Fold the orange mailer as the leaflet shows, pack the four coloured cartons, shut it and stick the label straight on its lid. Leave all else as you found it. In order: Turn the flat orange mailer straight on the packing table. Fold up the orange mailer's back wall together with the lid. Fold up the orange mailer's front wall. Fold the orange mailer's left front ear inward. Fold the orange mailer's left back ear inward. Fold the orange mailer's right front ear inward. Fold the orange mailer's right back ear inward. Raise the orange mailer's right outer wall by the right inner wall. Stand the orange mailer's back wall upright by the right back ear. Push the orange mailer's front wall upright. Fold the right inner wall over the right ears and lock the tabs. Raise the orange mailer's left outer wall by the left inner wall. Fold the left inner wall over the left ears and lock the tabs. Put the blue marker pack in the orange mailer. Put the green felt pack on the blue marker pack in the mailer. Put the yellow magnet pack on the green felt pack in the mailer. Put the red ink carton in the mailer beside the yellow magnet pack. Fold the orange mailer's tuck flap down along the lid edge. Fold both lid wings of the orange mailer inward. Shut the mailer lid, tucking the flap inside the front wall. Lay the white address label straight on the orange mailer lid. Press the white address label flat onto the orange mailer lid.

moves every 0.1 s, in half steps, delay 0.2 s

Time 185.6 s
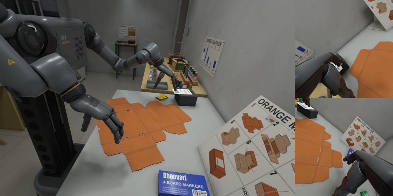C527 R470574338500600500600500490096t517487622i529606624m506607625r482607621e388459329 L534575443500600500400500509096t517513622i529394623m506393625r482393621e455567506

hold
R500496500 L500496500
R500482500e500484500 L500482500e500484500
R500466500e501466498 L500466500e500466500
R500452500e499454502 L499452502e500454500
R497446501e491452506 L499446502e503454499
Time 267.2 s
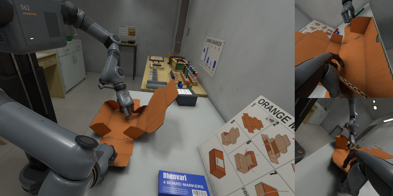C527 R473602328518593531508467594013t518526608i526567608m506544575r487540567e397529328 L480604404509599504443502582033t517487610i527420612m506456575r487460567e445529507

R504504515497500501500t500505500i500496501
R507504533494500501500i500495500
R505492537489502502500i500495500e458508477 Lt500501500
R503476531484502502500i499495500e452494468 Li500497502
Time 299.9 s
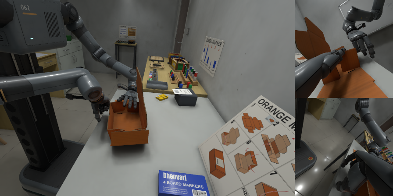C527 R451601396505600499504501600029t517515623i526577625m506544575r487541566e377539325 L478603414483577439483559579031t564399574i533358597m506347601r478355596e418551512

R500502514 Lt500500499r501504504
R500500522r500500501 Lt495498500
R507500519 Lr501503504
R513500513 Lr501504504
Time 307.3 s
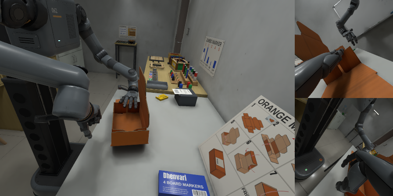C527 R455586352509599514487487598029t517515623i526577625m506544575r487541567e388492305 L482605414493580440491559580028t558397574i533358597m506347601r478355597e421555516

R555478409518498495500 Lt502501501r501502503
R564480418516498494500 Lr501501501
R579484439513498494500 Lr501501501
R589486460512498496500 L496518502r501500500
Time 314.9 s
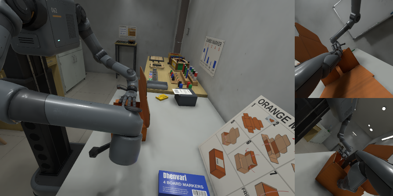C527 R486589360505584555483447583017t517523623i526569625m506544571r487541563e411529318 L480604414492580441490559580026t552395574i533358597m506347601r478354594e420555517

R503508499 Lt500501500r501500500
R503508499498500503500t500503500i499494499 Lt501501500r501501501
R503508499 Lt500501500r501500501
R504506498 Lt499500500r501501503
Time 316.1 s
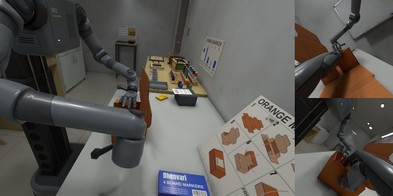C527 R486591359501584554485447583013t517527623i526570625m506544571r487541563e413529318 L480605414492580440490559580026t552395574i533358597m506347601r478354594e420555517

Rt500504499i499488497m500500498r500501498 Lr501503504
R503502499500500500500t500504499i499487496 Lr501503503
Rt500505499i499486496m500500498 Lr501502502
Rr500500499 Lr501502502
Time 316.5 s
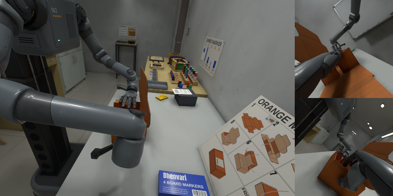C527 R486591359501584554485447583012t517527623i526569625m506544569r487541561e413529318 L480604414492580440490559580026t551395574i533358597m506347601r478355596e420555517

Rt501508499i499487497 Lr501502502
R503502499m500500499r500500499 Lt499500501r501502502
Lr501502503
Rt501508498 Lr501500501
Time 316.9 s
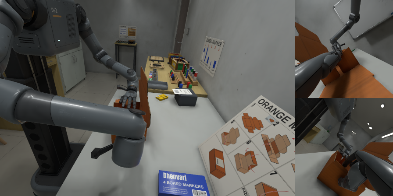C527 R486591359501584554485447583012t516527623i525567625m506544568r487541560e413529318 L480604414492580441490559580026t551395574i533358597m506347601r478357598e420555517

Lr501500501
R503502499 Lr501501501
Lr501501502
Lr501501502
Lr501501502
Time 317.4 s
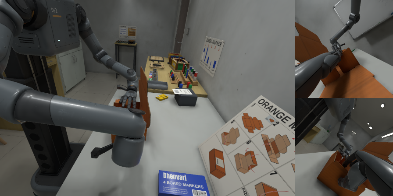C527 R486591359501584554485447583012t516527623i525567625m506544567r487542560e413529318 L480604414492580440490559580026t551395575i533358597m506347601r478356597e420555517

Lt500499499r501504504
Lr501505505
Lr501503503
Lr501500500
Lt501501500r501499499
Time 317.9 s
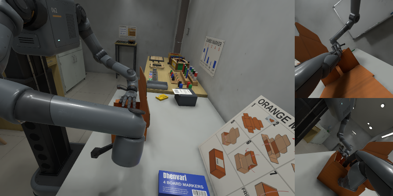C527 R486591359501584554485447583012t516527623i525567625m506544567r487542560e413529318 L480604414492580441490559580026t551395574i533358597m506347601r478357599e420555517

Lt502501500r501499499
Lt504502500r501500500
Lt503501500r501500500
Lr501501501
Lt501500500r501501501
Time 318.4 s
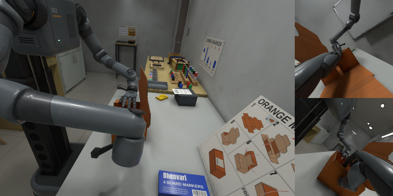C527 R486591359501584554485447583012t516527623i525567625m506544567r487542560e413529318 L480604414492580441490559580027t553395574i533358597m506347601r478355596e420555517

Lt500500501r501502502
Lr501502502
Lr501502503
Lr501502503
Lt501500500r501502503
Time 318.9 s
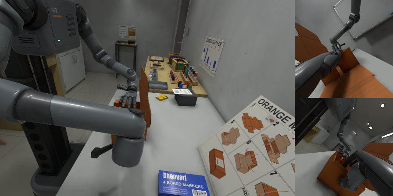C527 R486591359501584554485447583012t516527623i525567625m506544567r487542560e413529318 L480604414492580440490559580026t553395574i533358597m506347601r478356596e420555517

Lr501501502
Lt500500499r501501501
Lt501501499r501501502
Lr501501502
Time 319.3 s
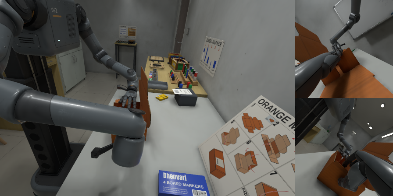C527 R486591359501584554485447583012t516527623i525567625m506544567r487542560e413529318 L480604414492580440490559580026t553395574i533358597m506347601r478355597e420554517

Lr501502502
Lt503501500r501503504
Lr502505506
Lt503501500r502505505
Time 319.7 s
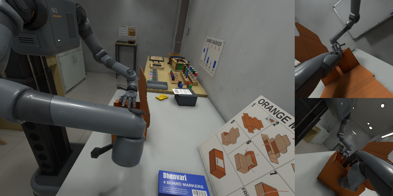C527 R486591359501584554485447583012t516527623i525567625m506544567r487542560e413529318 L480604414492580440491559580027t553396573i533358597m506347601r478355597e420554517

Lt502500501r501501500
Lt502501500r501499498
Lt499500500r501499498
Lt496499500r501500500
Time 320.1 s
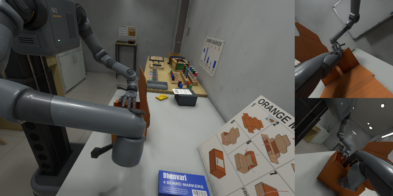C527 R486591359501584554485447583012t516527623i525567625m506544567r487542560e413529318 L480604414492580441490559580027t556396574i533358597m506347601r478358599e420554517

Lt500500501r501500500
Lr501500500
Lt499500500r501500500
Lr501500501
